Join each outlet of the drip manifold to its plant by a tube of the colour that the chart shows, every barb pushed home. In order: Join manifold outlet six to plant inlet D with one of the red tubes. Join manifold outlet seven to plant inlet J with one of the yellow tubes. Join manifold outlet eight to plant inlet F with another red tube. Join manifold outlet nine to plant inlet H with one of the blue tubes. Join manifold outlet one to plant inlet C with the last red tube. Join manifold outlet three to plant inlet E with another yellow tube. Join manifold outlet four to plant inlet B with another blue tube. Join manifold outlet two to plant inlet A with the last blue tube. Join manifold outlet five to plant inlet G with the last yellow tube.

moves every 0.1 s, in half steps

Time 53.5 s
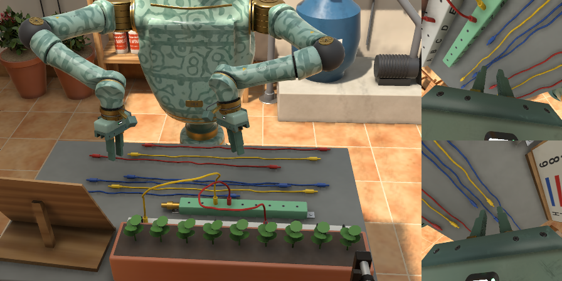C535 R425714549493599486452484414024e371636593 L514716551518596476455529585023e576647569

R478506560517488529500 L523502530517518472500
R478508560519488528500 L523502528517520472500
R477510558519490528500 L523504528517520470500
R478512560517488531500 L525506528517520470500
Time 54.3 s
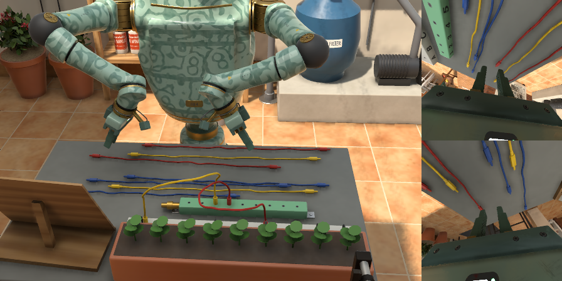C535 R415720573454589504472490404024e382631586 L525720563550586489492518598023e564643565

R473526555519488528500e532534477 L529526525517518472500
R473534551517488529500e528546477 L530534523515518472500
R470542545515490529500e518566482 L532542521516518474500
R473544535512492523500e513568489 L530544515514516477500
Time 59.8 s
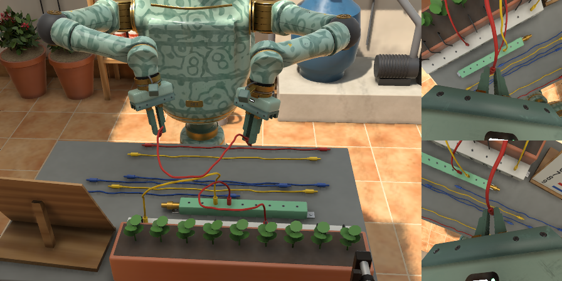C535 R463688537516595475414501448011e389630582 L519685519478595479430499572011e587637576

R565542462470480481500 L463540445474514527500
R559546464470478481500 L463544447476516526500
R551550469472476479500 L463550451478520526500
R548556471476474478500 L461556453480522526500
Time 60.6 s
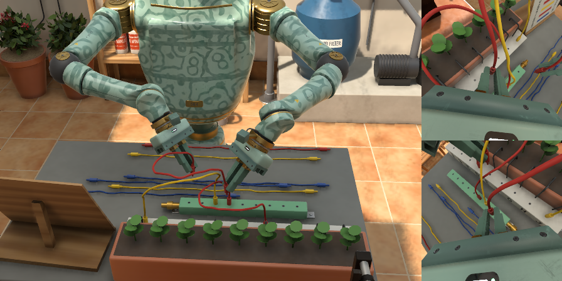C535 R484710523552574457436501424011e392660581 L503708498440573468452499587011e580663574

R525580484491488491500 L465584473493508511500
R517570490 L472574485
R510554497 L481554494
R506540501 L490540499
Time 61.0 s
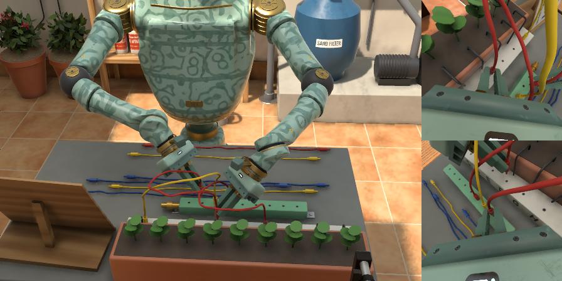C535 R488724520558570457440501420011e396671582 L498723494436570468455499589011e571673573

R500522502 L494520501
hold
hold
hold
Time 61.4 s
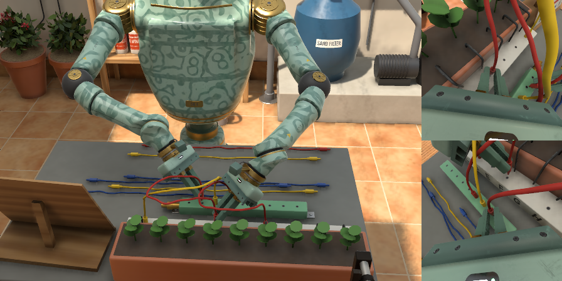C535 R488727520557570457440500420011e397672582 L497726494436570468454499589011e570675573

hold
hold
hold
R502502500 L502504502
R504506500 L502510504
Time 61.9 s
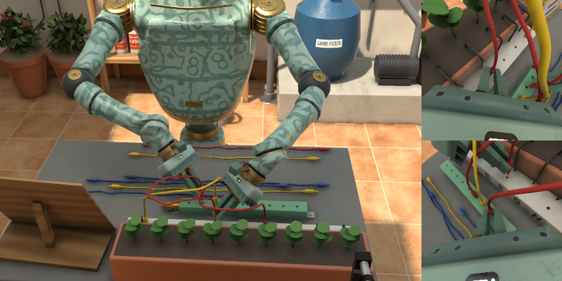C535 R488727520557570457440500420011e397672582 L497726494436570468455499589011e570675573

R502510502 L502514504
R500510502 L500512502
R500512502 L500512502
R502512502 L500514502
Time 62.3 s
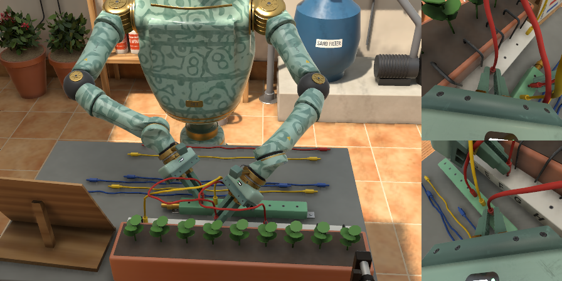C535 R488729520557570457440500420011e398674582 L498729494436570468455499589011e569677573

R502508502
hold
hold
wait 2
R500512502e504498498 L500512500
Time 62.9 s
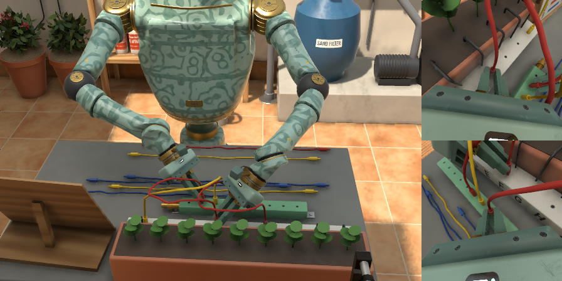C535 R489730520557569456439500420011e398674583 L498730494436569467454500589011e569677574

R500522502 L500522500
R500530502 L500528500
R500532502 L500530500
L500530500
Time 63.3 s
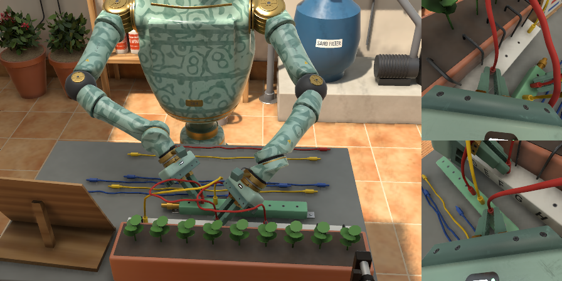C535 R489732520558568455439500421011e399675583 L498732494435568467454500589011e568679574

hold
R500514502 L500512500
R500506502 L500504500
R500500502 L500498500
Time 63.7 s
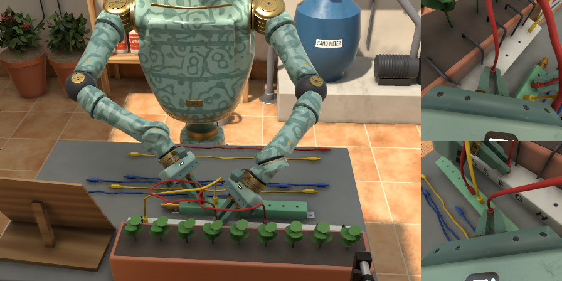C535 R489732520558568456439500420011e398675583 L498732494435569467454500589011e568679574

R500496502 L500494500
R500494502
hold
hold
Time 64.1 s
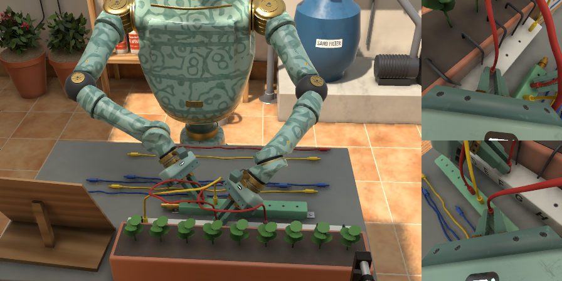C535 R489732520557570457440500420011e399674582 L498732494436570468455499589011e568678574

R500498502 L500498502
hold
L500498502500500500500
hold
hold
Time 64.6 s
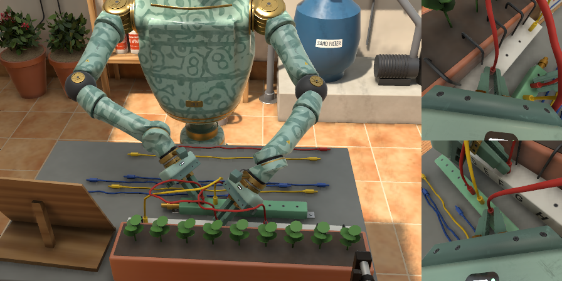C535 R489732520557570457440500420011e399674582 L498732494436570468455499589011e568678574

hold
hold
hold
R500498502500500500513 L500498502498500500513
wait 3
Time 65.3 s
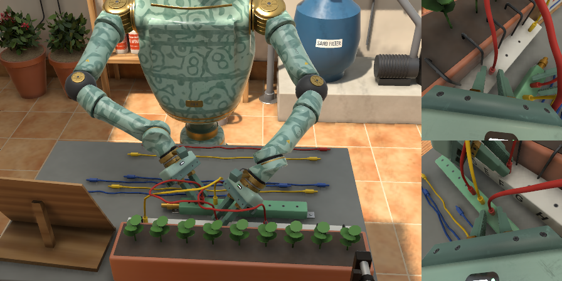C535 R489732520557570457440500420024e399674582 L498732494436570468455500589024e568678574

R498498500 L502498502
R492490505 L511486507
R487480511 L523470512
R478468520 L538456520
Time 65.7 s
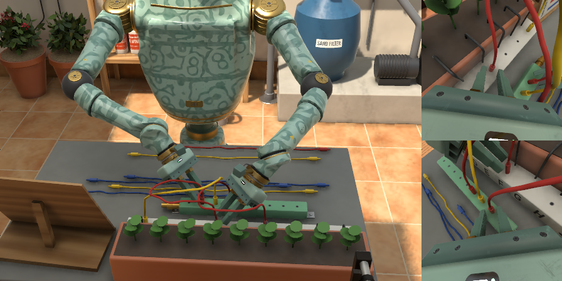C535 R487730521557570457440500420024e397673583 L501728496436570467455500589024e572677575

R470460525 L549444526
R462454528 L559434531
R459452530502500502500 L564428534
R456456528505496510500 L562432536501504494500
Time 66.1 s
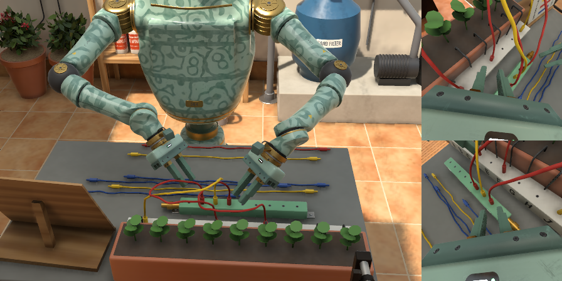C535 R479720527556571457439500420024e387669585 L513715502436570467454500589024e586670580

R452464527508494517500 L552438539503506486500
R440472524513492527500 L534456543506508475500
R428480523515490533500 L514472545507510469500
R422486521515488535500 L500486546507512465500
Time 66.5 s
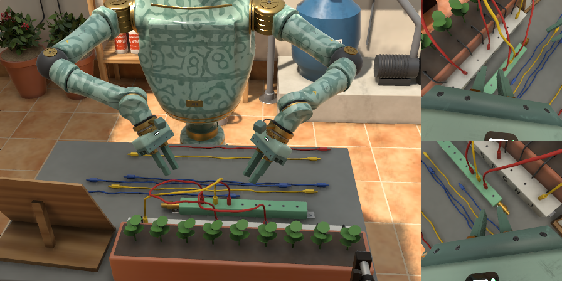C535 R466715532544583466445495417024e381657586 L519707511448581473460505592024e593662583

R418492520515490535500 L495492549507512463500e490460483
R415494518515490535500 L491496549506514461500
R413496518516490537500 L486498546507514463500
R413498516516488537500 L482502544507512463500
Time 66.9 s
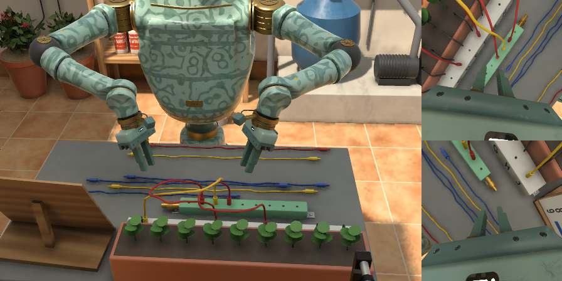C535 R449714535524594477453491412024e377649588 L517706520469593480470510595024e590655579

R413500514515490535500 L480504542507512463500
R413502514515490535500e494468505 L480508538506512461500
R413502516513490535500e498470502 L477510536506512461500
R413504514513490535500 L477510534505512463500
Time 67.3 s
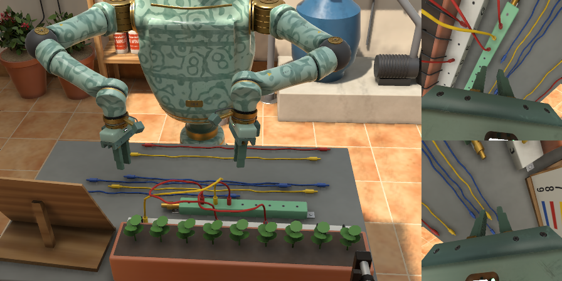C535 R431715538502599487462489408024e375642589 L513708528493599485482513597024e581649572

R411506514515490535500 L477512532505512463500
R411508514515490535500 L477514528507512463500
R411508512513490535500 L476516524507510463500
R411510512513490535500 L476518522507510463500
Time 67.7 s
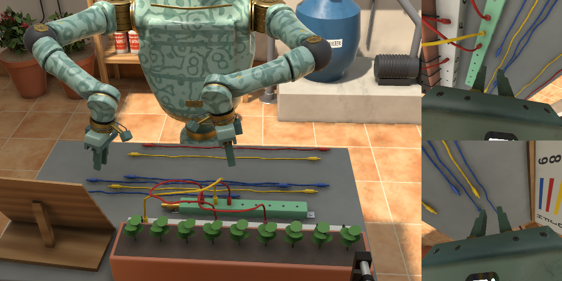C535 R413717540479598496471489405024e374640590 L508711533518598489493513599024e567645566

R413512514513490535500 L478520520505512463500
R413514514513492533500 L477524516505512463500
R413516512513492533500 L479528512505512463500
R413520512515490535500 L479532510505512463500
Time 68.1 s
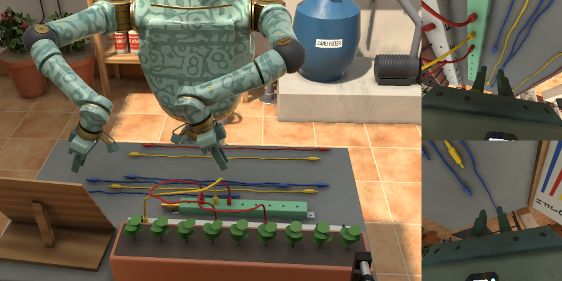C535 R395720543457590503479493403024e374640590 L503717536543590490504509599024e548644562

R417526512513490535500 L480536506505512465500
R417532512513490535500 L486544503505510465500
R419538512513490533500e502542498 L490550501505510465500
R431544511511490529500e502552498 L498554496505510469500
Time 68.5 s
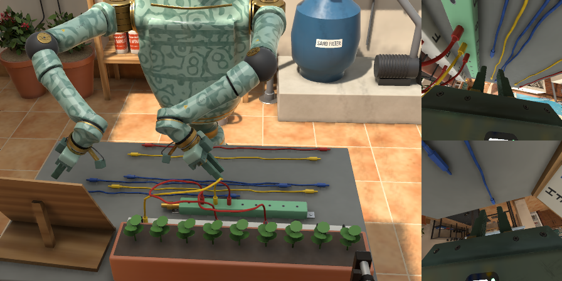C535 R378728545437577507487498401024e374646589 L501726537563577489513503599024e530651563

R447548509508492523500e504556500 L504554496504510476500
R464544505505496516500e502550504 L510548497501506486500
R480532504e499536506 L510536497499502494500
R490518503 L508520499
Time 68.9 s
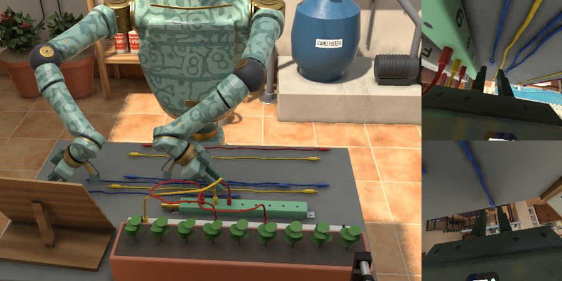C535 R371736546430571508489500401024e375656590 L502736536570571489516500599024e522660566

R496506502
L500500502
hold
hold
R498500500500498500500 L502502500
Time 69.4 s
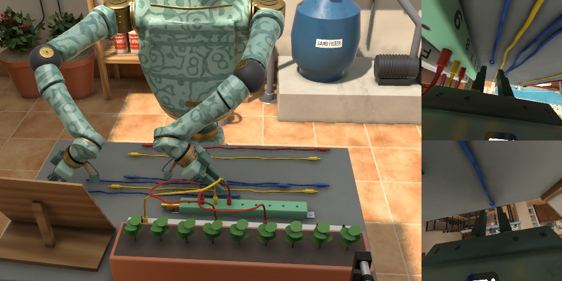C535 R371736546430571508489500401024e374656590 L502736536570571488516500599024e523661566

R486508501500496500500 L512510499500502500500
R476516500500496500500 L524518498500504500500
R472522501500496500500 L528524495
R476522500 L524526496500502500500
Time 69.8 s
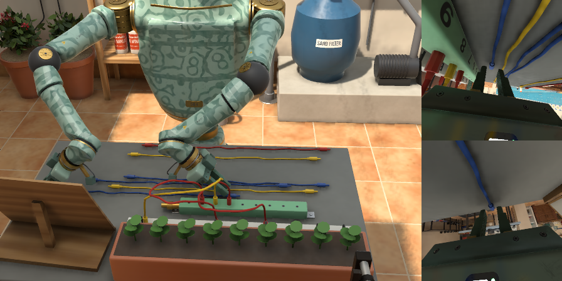C535 R367739546430571506492500400024e373658592 L506739535569571487518500598024e526663566

R482520502 L518520498
R488514503 L512514499
R494506503 L506506499
R496502502 L504504500
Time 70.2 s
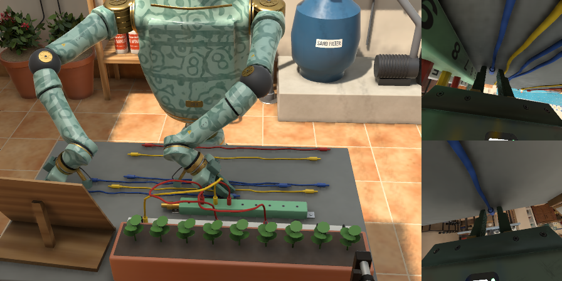C535 R364742546430571506492500400024e372660593 L509743535569571487519500598024e527666566

hold
hold
R498502500500500500476 L500500502500500500476
hold
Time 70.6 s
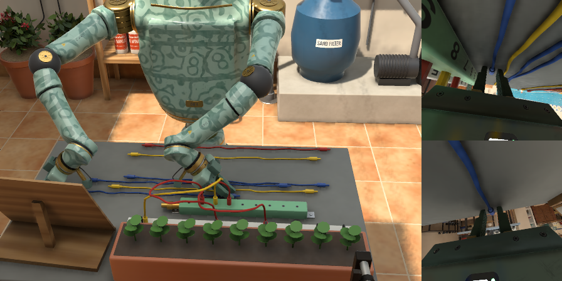C535 R364743546430571505492500400012e372660593 L509743535569571487519500598012e528666566

hold
hold
L500500500
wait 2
R500478502500504498500 L500476500500498502500
R502452500500508496500 L500450500500494504500
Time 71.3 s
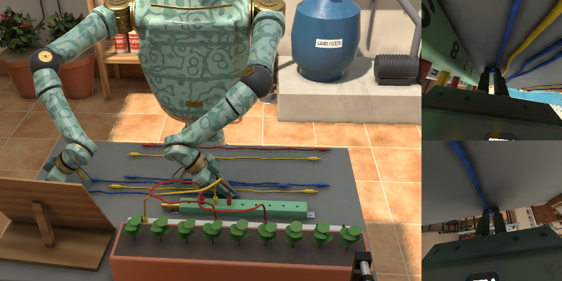C535 R364741546430571506492500400011e372660593 L509742535569571487518500598011e528665565

R507420493499512492500 L498422496501490508500
R513404491499518488500 L496408496501486512500
R519398486499522486500 L493400495501480514500
R527398483498526484500 L491400495504478516500
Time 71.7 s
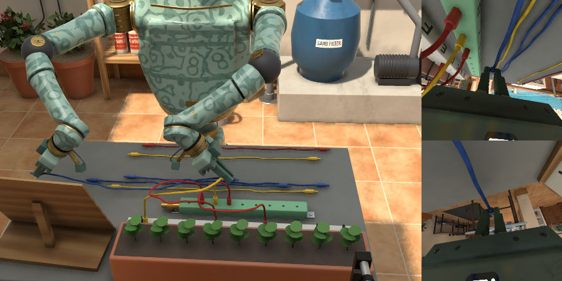C535 R366723544437576512481500402011e369649594 L508724534564577493509501600011e533650562

R534402481496528482500 L489406493502476518500
R542406478494530482500 L487410491500474520500
R546418476492532483500 L485422491500472520500
R548426475492532481500 L483430492498472522500
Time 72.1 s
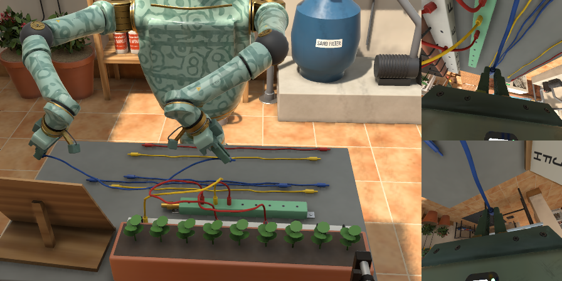C535 R374704540451584521460500408011e372638592 L505706532553585504491501600011e537637563

R550434475490530479500 L483440492496472522500
R554440475488530481500 L483444494496472522500
R556446475486530481500 L483452494496472522500
R558452474486530481500 L483458492494472523500
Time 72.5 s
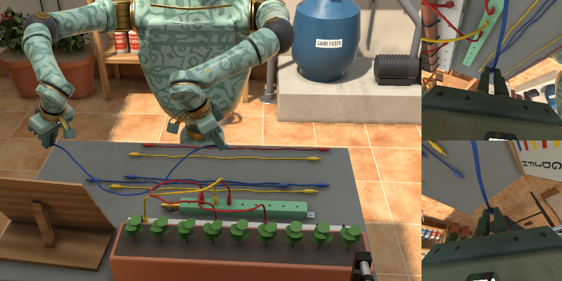C535 R385692535468592523442500419011e377631589 L501694531537592511471500596011e541630564

R560458474484528479500 L481464492490472523500
R562464474482528482500 L481468494488472523500
R562468476480526482500 L482472496488472523500
R566472476480524482500 L482476496488472523500
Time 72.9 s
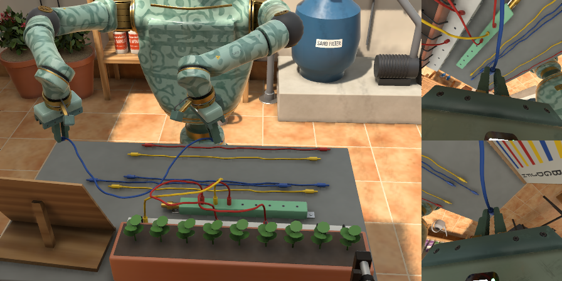C535 R398684529485598516427500432011e380627588 L498688529519598509452501588011e547626565

R566478476480520482500 L482484496486474523500
R568482473478520484500e506486501 L479488494484474524500
R568488473476518484500 L480492496484474522500
R570494475476514484500 L480496496482474522500
